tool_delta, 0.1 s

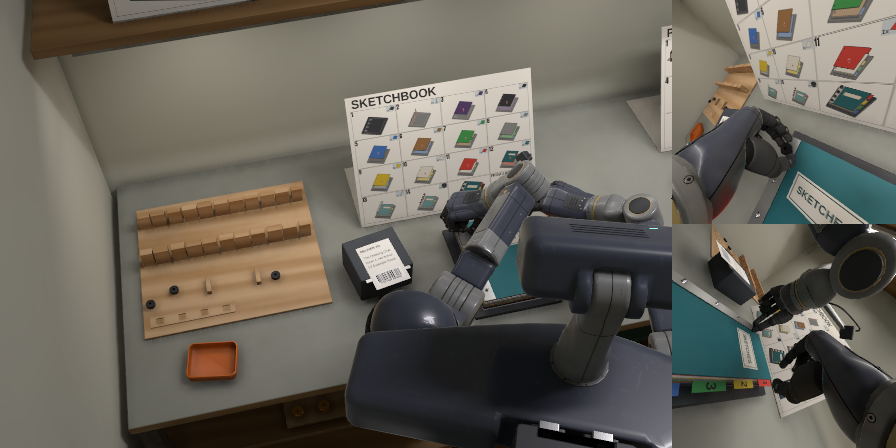R 377 1325 1095, -31 83 47, -86 -46 24, 9, tips 15 30 124, 15 64 126, 6 44 74, -10 40 66, -21 39 60. L 225 1362 1099, -1 100 0, 91 1 -41, 17, tips 15 -31 125, 24 -63 125, 7 -63 126, -10 -40 66, -21 -39 59. Base. Camera 1422, -3 77 63, 100 4 0

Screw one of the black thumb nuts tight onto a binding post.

Rt500500500i500500500m500500500r500500500l500500500 L500500500500500511494t500497500i500502500m500502500r500500500l500500500 B500500500
